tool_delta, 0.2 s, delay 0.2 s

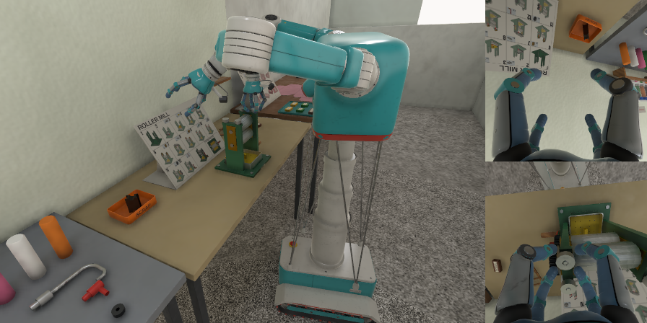R 27 373 1128, -1 100 0, -98 -1 -21, 40, tips 0 -27 123, 26 0 123, 0 26 123, -27 0 123. L -212 237 846, -77 63 7, 37 54 -76, 96, tips 0 55 123, 55 0 123, 0 -55 123, -55 0 123. Base. Camera 619, -3 49 87, 100 6 0

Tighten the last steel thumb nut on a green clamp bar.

R501500499500500412492t500503500i497500500m500497500r505500500 L500500500500500500501t500501500i500500500r499500500 B500500500
